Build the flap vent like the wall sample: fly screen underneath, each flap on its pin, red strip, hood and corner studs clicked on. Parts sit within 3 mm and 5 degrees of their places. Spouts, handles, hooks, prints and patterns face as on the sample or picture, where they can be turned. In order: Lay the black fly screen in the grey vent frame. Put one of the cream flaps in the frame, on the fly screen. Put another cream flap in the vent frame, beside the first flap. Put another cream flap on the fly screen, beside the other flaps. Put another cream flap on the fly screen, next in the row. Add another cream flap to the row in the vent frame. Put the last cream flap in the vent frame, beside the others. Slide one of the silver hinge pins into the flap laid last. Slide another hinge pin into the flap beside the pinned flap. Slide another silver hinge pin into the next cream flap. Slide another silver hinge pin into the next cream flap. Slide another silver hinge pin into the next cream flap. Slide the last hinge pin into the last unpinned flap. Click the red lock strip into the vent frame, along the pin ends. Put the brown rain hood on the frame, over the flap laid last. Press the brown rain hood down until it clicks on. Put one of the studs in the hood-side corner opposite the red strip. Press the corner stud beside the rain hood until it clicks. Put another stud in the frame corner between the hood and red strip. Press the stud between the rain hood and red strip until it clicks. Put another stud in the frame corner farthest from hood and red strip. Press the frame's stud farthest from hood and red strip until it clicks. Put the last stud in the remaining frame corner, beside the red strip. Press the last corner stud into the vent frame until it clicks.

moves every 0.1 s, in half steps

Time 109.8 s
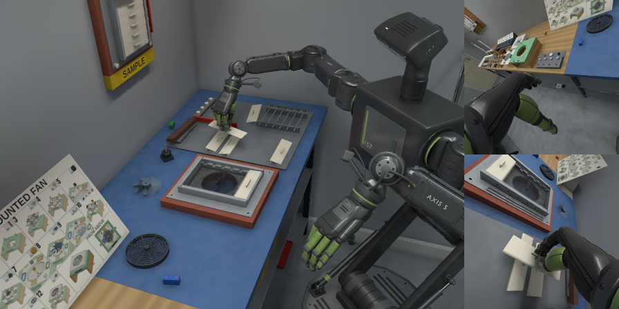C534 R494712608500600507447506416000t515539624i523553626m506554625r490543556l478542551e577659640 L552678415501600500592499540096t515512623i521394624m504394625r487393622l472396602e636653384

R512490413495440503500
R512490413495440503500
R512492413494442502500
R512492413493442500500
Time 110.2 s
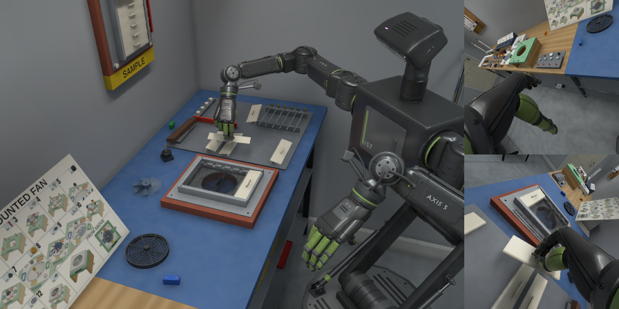C534 R496711589495600502489502401000t515539624i523553626m506554625r490543556l478542551e568659637 L552678415501600500592499540096t515512623i521394624m504394625r487393622l472396602e636653384

R512490413493440500500
R511490414493440500500
R511490414493442500500
R511490414494442499500e431492452
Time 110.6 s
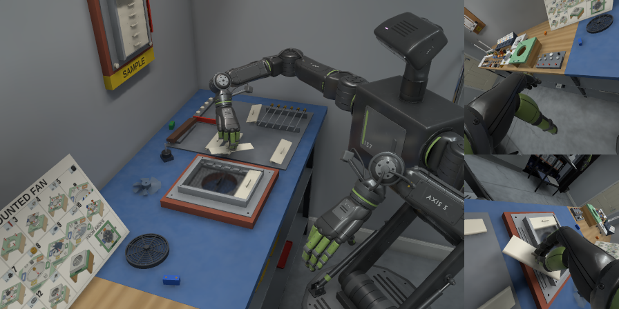C534 R499709570496600495534497406000t515539624i523553626m506554625r490543556l478542551e554658630 L552678415501600500592499540096t515512623i521394624m504394625r487393622l472396602e636653384

R512492413494442499500e426488445 Le503496501
R511492411494440499500e425490437
R511490414493440497500e427494428
R511492414495442496500e428496418
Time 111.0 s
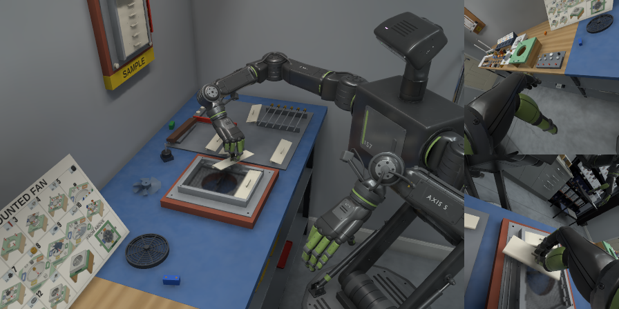C534 R501708551501599490572492431000t515539624i523553626m506554625r490543556l478542551e537656616 L552678415501600500592499540096t515512623i521394624m504394625r487393622l472396602e636652384

R511496419495446496500e436498417
R511504426496450498500e448500420
R508514447497464499500
R506520470499478498500
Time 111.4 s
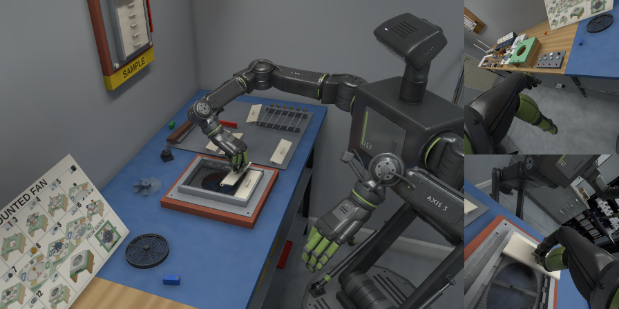C534 R503709535507599489591489461000t515539624i523553626m506554625r490543556l478542551e526656600 L552678415501600500592499540096t515512623i521394624m504394625r487393622l472396602e636653384

R502514489
R502504499498498501500
R501498502
hold
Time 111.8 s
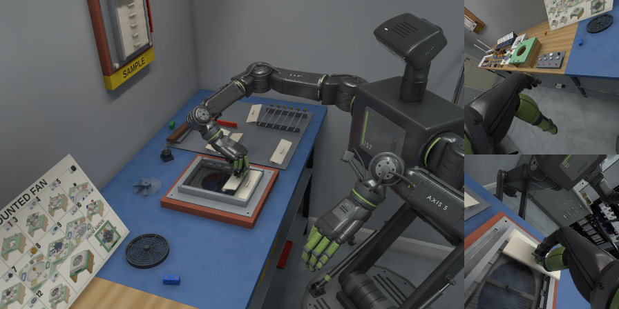C534 R503711533508599488593489465000t515539624i523553626m506554625r490543556l478542551e525657597 L552678415501600500592499540096t515512623i521394624m504394625r487393622l472396602e636653384

hold
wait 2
R502498503
hold
hold
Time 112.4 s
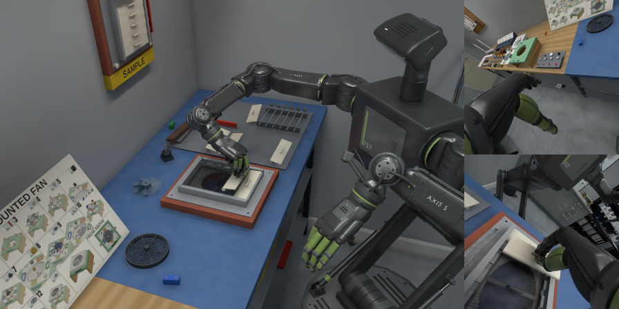C534 R503711534508599488593489465000t515539624i523553626m506554625r490543556l478542551e525657598 L552678415501600500592499540096t515512623i521394624m504394625r487393622l472396602e636653384

hold
R502504503504502499500
R503510505508502497500
R505510504
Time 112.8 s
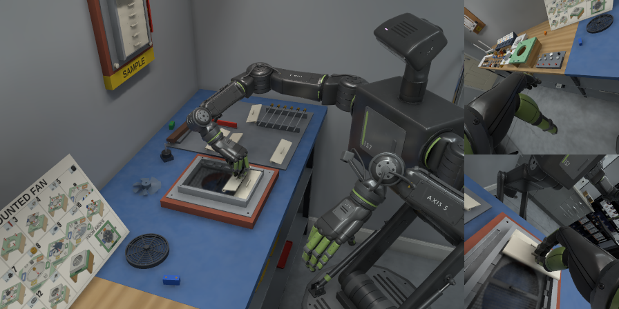C534 R504713534509599491592489464000t515539624i523553626m506554625r490543556l478542551e525657597 L552678415501600500592499540096t515512623i521394624m504394625r487393622l472396602e636653384

R503508505503500501500
R503506505
R503504505
R502504503502500499500
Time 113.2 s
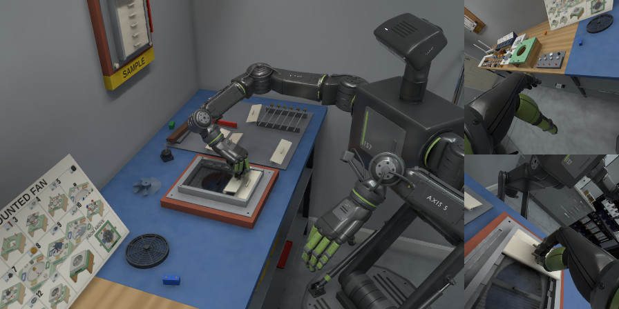C534 R504714535508599492592489464000t514539624i523553626m506554625r490543556l478542551e525658597 L552678415501600500592499540096t515512623i521394624m504394625r487393622l472396602e636653384

R501506502
R502508499504500499500
R502508499506500498500
R502510499508500497500
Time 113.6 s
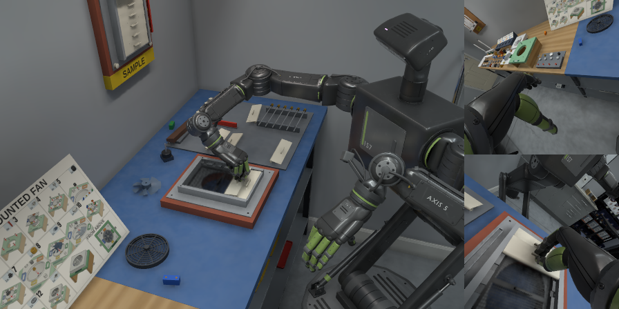C534 R504717535510599496592489463000t514539624i523553626m506554625r490543556l478542551e524658596 L552678415501600500592499540096t515512623i521394624m504394625r487393622l472396602e636653384

R502510499507500500500
R502506499
R503508501503500501500
R501502502501500502500t502514495i499492496m500495498
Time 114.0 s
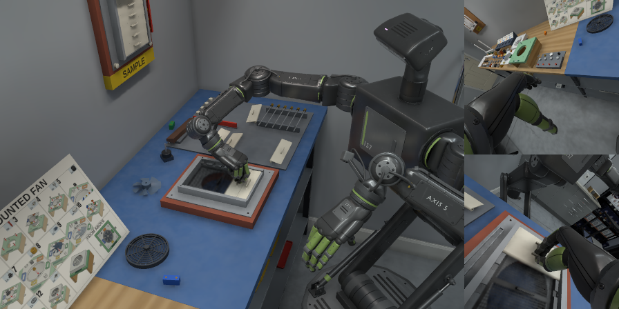C534 R504718534510600499592491463000t514539624i523553626m506554625r490543556l478542551e523659594 L552678415501600500592499540096t515512623i521394624m504394625r487393622l472396602e636653384

hold
hold
R503500501t501507498i499496499m500498499
Rt499500500i499500500m499500500
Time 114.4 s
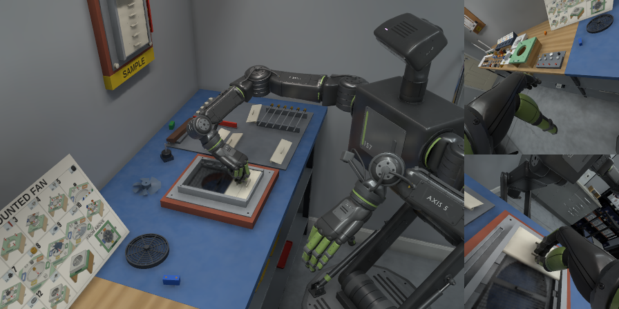C534 R504718534509600499592492463000t515539624i524554626m506554625r490543556l478542551e523659594 L552678415501600500592499540096t515512623i521394624m504394625r487393622l472396602e636653384

R501498502t500498500i499502500m500502500
R501496502t500496500i500504500m500504500
R501480502t500494500i500507500m500506500r500499502l500499501
R501462504500504500500m500505500r500497503l500500503
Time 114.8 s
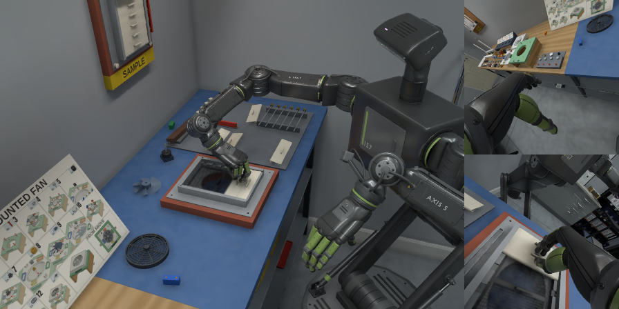C534 R504716535509600499592491462010t515534624i524559626m506559625r490542557l478541552e524658594 L552678415501600500592499540096t515512623i521394624m504394625r487393622l472396602e636653384

R500458519501524502500r500498506l500499504
R498466537502544503500i500501500r500499504e533478562
R498482552503556505500r500500503l501497504
R497494554503560505500r500500502l501498503
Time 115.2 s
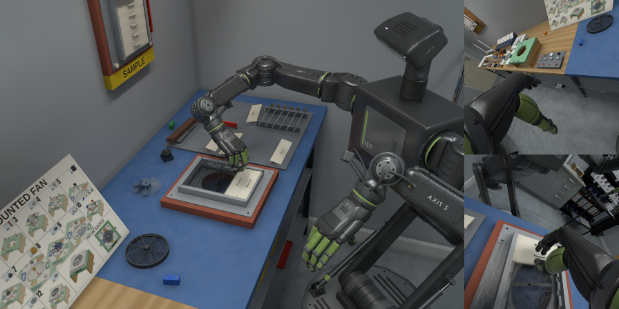C534 R503710543506600499575495434014t515532624i524561626m506561625r490540562l478539557e530655606 L552678415501600500592499540096t515512623i521394624m504394625r487393622l472396602e636652384

R496502553503562505500r500500502l501499503
R496502553503564505500r500500502
R496502553505562504500r500500502l500500502
R496500553505562504500r500500502l500500501
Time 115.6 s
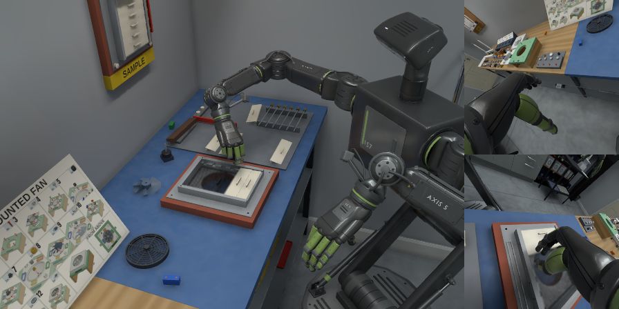C534 R501711555502600500536499407014t515532624i524561626m506561625r490540565l479539559e543656622 L552678415501600500592499540096t515512623i521394624m504394625r487393622l472396602e636652384

R498500552507562503500
R496502553506562501500
R495502551506562501500
R496502553507562500500
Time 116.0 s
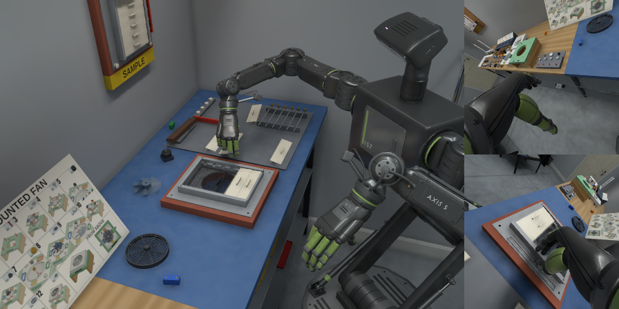C534 R500712566502600504489504401014t515532624i524561626m506561625r490540566l479539560e557658632 L552678415501600500592499540096t515512623i521394624m504394625r487393622l472396602e636652384

R496500553507562500500
R495502551507562500500
R495502551506564498500
R495502551505564497500e544510517
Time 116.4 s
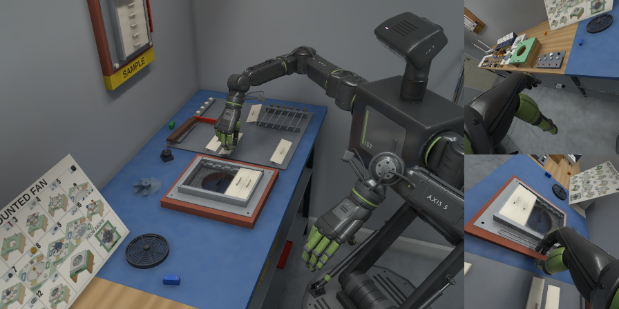C534 R499713576505600506450508414014t515532624i524561626m506561625r490540566l479539560e568659637 L552678415501600500592499540096t515512623i521394624m504394625r487393622l472396602e636652384

R494502554505562497500e538510511
R493500552505562497500e532506508
R493500552504562495500e526504507
R495502551504564495500
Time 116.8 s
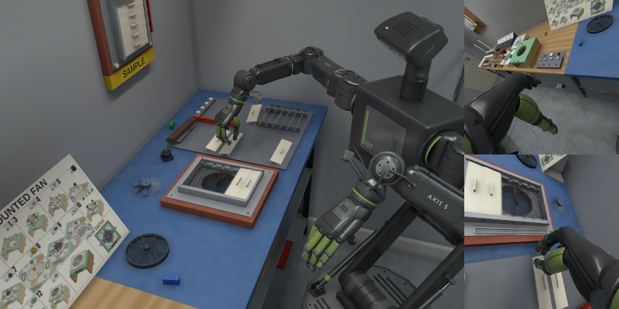C534 R497713588511599505417513446014t515532624i524561626m506561625r490540566l479539560e575660639 L552678415501600500592500540096t515512623i521394624m504394625r487393622l472396602e636652384

R494502554504564495500
R494502554504562495500
R494502554503562493500
R494504554500562493500
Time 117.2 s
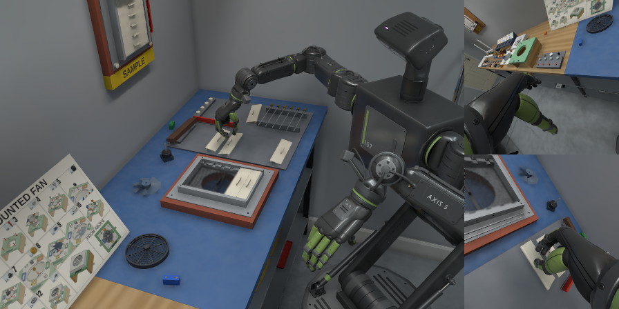C534 R496714602518598500402518497014t515532624i524561626m506561625r490540566l479539560e578660640 L552678415501600500592499540096t515512623i521394624m504394625r487393622l472396602e636652384

R494506549501560494500
R495512547501556494500
R497520533502540496500
R499526520501524497500
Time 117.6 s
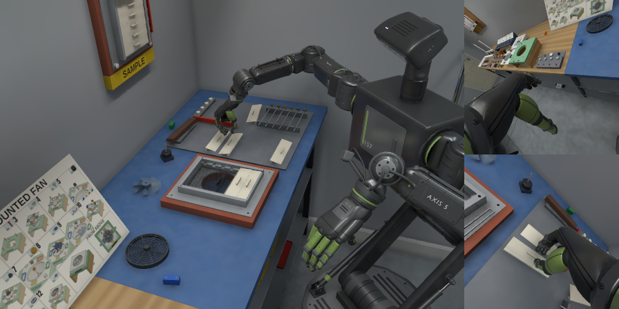C534 R495718610520598493407521531014t515532624i524561626m506561625r490540566l479539560e577659640 L552678415501600500592499540096t515512623i521394624m504394625r487393622l472396602e636652384

R501518509500512500500
hold
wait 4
R501498497
hold
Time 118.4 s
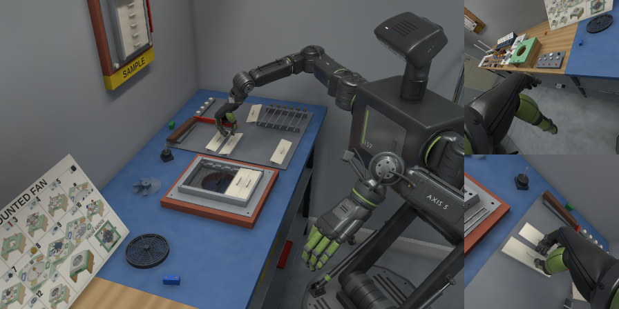C534 R495720611520598492409521534014t515532624i524561626m506561625r490540566l479539560e577659640 L552678415501600500592499540096t515512623i521394624m504394625r487393622l472396602e636652384

hold
hold
R499510498
R497522499
R497528499501500497500
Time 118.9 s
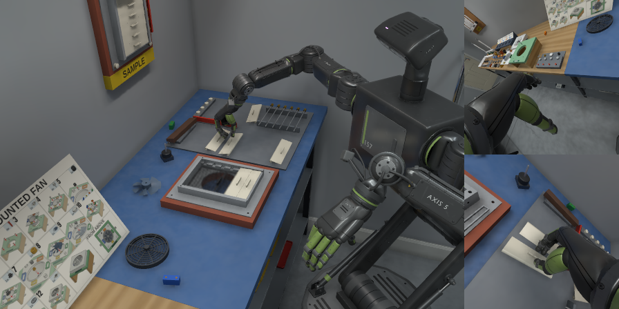C534 R495723611520598492408521534014t515532624i524561626m506561625r490540566l479539560e576659640 L552678415501600500592499540096t515512623i521394624m504394625r487393622l472396602e636652384

R499528498
R502524499
R503514501
R504508499
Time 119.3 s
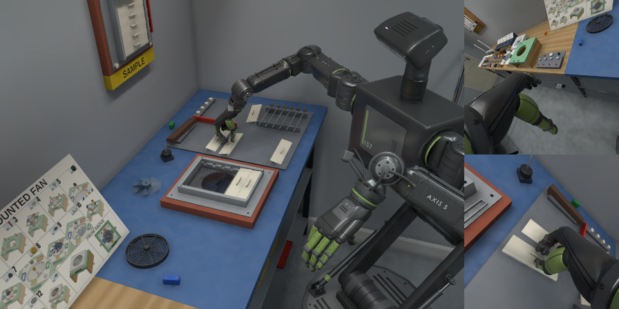C534 R494728611521597492409522534014t515532624i524561626m506561625r490540566l479539560e574659639 L552678415501600500592499540096t515512623i521394624m504394625r487393622l472396602e636652384

hold
R502500499
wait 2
Rt500505500i500495500m500496500
hold
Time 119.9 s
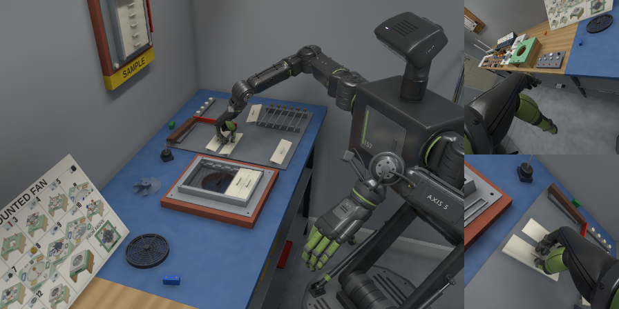C534 R495729611521597492409522534010t515534625i524559626m506559625r490540566l479539560e575659639 L552678415501600500592499540096t515512623i521394624m504394625r487393622l472396602e636652384

Rt500506500i500494500m500496500
Rt500501500i500494500m500495500
Ri500494499
Ri500495499m500495500
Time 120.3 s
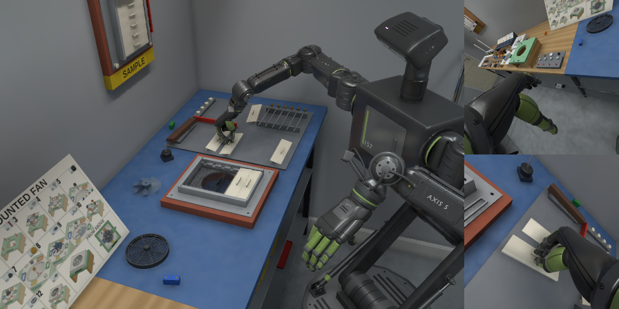C534 R495729611521597492409522534003t515535625i524553626m506554625r490540566l479539560e575659639 L552678415501600500592499540096t515512623i521394624m504394625r487393622l472396602e636652384

Rt501504499i499498499m500500499
Rt501510497i499497499m500498499r500501499l500500499
Rt502515495i498495498m500497498r500500497l501500497
Rt502515494i498493497m500495497
R501488497500498500500t501514495i498492497m500494497r500500497l501501497e504506499
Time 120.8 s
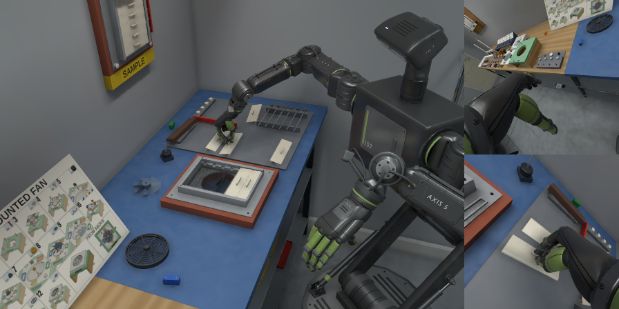C534 R495729611521597492409522534000t515538624i524552626m506553625r490540563l479539557e575659639 L552678415501600500592499540096t515512623i521394624m504394625r487393622l472396602e636652384

R501472497r500500497l501500497e508508502
R501456490499488503500r500500497l500500498
R502448475501470504500t502513496r500500497l500500498
R503454460502456506500
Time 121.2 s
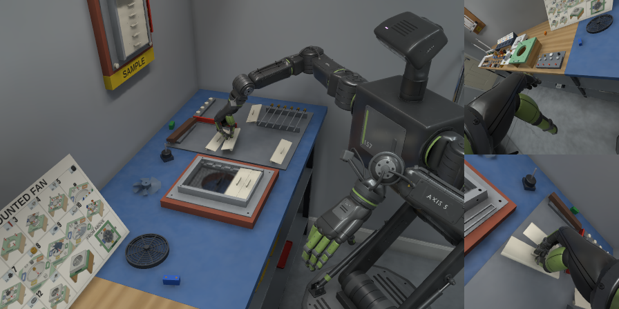C534 R495721608520598495405521524000t515538624i524552625m507553625r490540560l479539554e577660640 L552678415501600500592499540096t515512623i521394624m504394625r487393622l472396602e636652384

R502472451502446506500r500501497l500501498
R502486448502442506500
R502490448502440506500
R502488448499440506500r499501499l500501499
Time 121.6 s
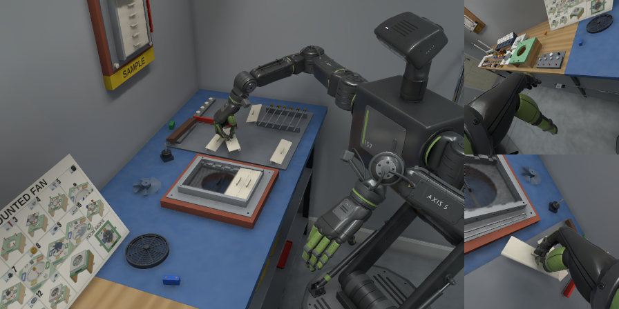C534 R495717598516599504403516483000t515538624i524552625m507553625r491541557l479540552e576659640 L552678415501600500592499540096t515512623i521394624m504394625r487393622l472396602e636652384

R502488448499440506500
R503488450499442506500
R503488450497442507500r500501499l500501499
R503490450497440507500
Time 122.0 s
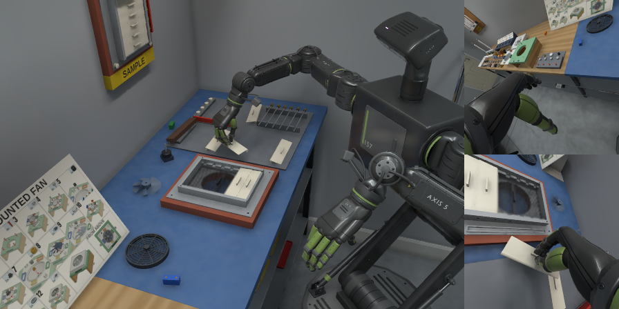C534 R495715587508599509419512442000t515538624i524552625m507553625r490542557l478541551e573659639 L552678415501600500592499540096t515512623i521394624m504394625r487393622l472396602e636652384

R504490452496440505500
R503490453496442505500
R502488451496442505500
R502488451495440503500
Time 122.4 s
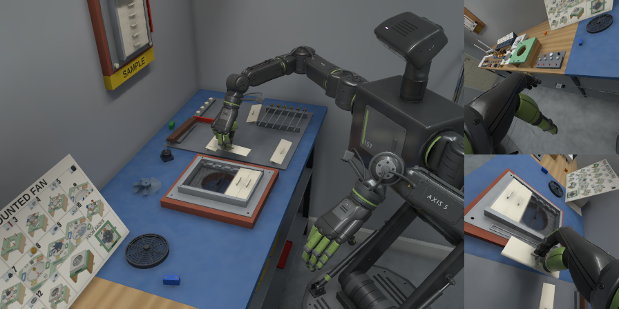C534 R495713578501600508447508415000t515538624i524552625m507553625r490542556l478542551e566658636 L552678415501600500592499540096t515512623i521394624m504394625r487393622l472396602e636652384

R503490453493440504500
R503490453493440504500
R503488453494440502500
R503488453494440502500
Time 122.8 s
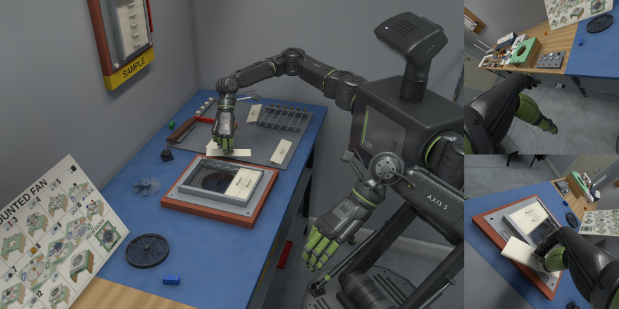C534 R495711566496600502496502400000t515538624i524552625m507553625r490542556l478542551e556658631 L552678415501600500592499540096t515512623i521394624m504394625r487393622l472396602e636652384

R503488453494442502500e444488462 Le501500502
R503490453493442500500
R500488452493440500500i498494497m499493496r500501500
R502490451494440499500
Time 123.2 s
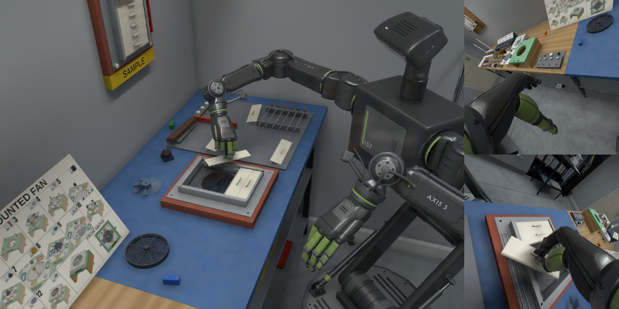C534 R495709555496600495540497408000t515538624i524552625m507553625r490542556l478542551e544656622 L552678415501600500592499540096t515512623i521394624m504394625r487393622l472396602e636652384

R500488452494442499500
R501488454493442497500
R503490453495442496500
R501494454495442496500e447496422
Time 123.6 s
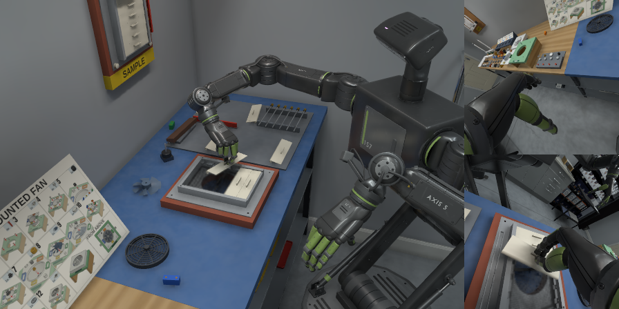C534 R495707545502599490575492435000t515538624i524552625m506553624r490543556l478542551e531656608 L552678415501600500592499540096t515512623i521394624m504394625r487393622l472396602e636652384

R500502457496446498500e455494424
R500512464496458498500
R502524477499472498500
R503522491500486500500
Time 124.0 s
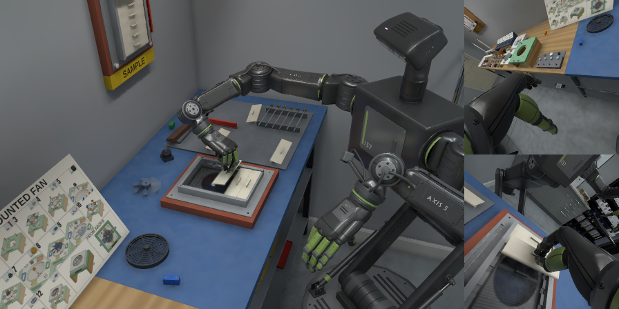C534 R495709537507599489591489461000t515538624i524552625m506553624r490543556l478542551e524656595 L552678415501600500592499540096t515512623i521394624m504394625r487393622l472396602e636652384

R503510498500494500500
hold
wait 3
R501498502
hold
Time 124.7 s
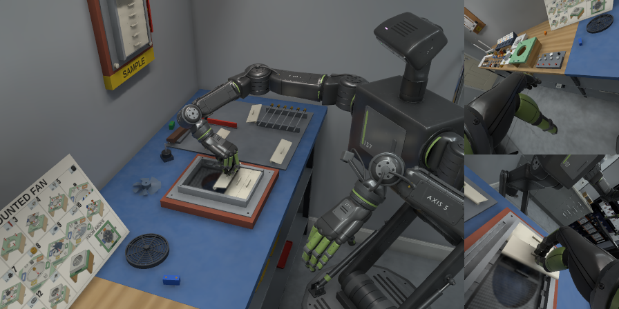C534 R495711537508599489593489465000t515538624i524552625m506553624r490543556l478542551e523657593 L552678415501600500592499540096t515512623i521394624m504394625r487393622l472396602e636652384

R502498503
hold
R501498502
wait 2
R503504501501504502500
